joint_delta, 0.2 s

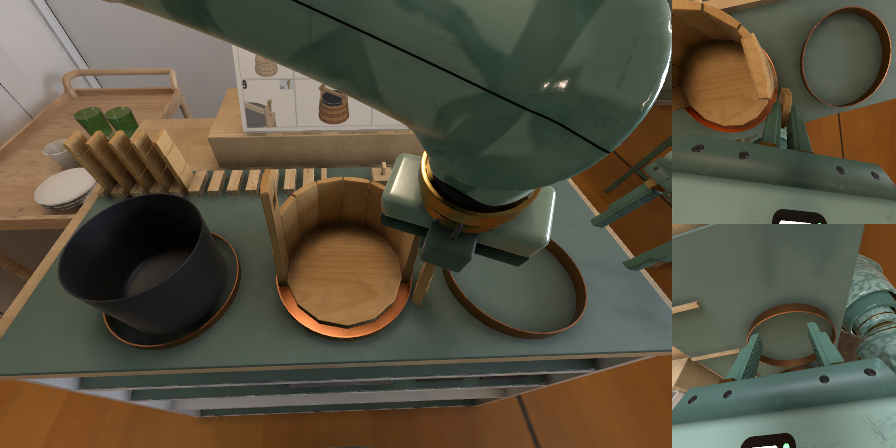R joints 54 91 -33 115 145 -105 147, 408 -396 103, 0 33 -94, -100 0 0, 60. L joints 137 -4 -96 108 126 -82 109, 366 -118 156, 23 -15 -96, -44 -90 4, 9. Torso joints 206. Base. Camera 202 -3 413, 62 -2 -78, -3 -100 0

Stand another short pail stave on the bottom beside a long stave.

R500500500500500500499500 L493521493519493500491491 B500500500
